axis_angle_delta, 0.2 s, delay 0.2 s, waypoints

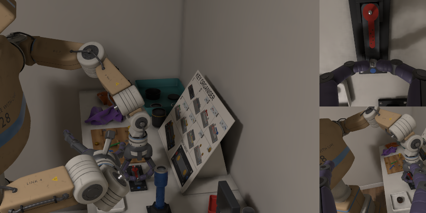R 384 -162 1131, -29 95 -7, 91 26 -33, 126, tips 0 -74 146, 0 74 147. L 470 82 839, 0 1 -100, 97 24 0, 9, tips 0 13 130, 0 -12 130. Base. Camera 587 -1134 1716, -4 90 -44, 100 6 3

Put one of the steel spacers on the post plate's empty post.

right position: 0.0 0.0 0.0; rotation: -0.97 -0.20 0.14 0.1
left position: 0.0 0.0 -0.7; rotation: -0.16 0.54 -0.82 0.6; gripper: 0.0; thumb: 0.0 -0.2 -0.1; index: 0.0 0.5 -0.2
base: 0.0 0.0 0.0
